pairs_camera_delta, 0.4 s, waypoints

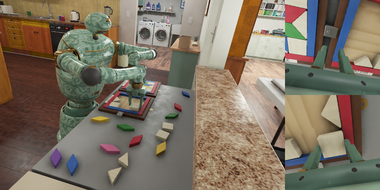R -44 60 1121, -9 90 43, 96 19 -20, 57. L -79 -71 1314, -10 90 42, -26 38 -89, 29. Base. Camera 592, 8 -90 -43

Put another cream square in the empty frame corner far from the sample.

R: position x=+1 y=+8 z=+3 grip=-10 | L: position x=+0 y=+0 z=+0 | base forward=+0 left=+0 turn_left=+0.0
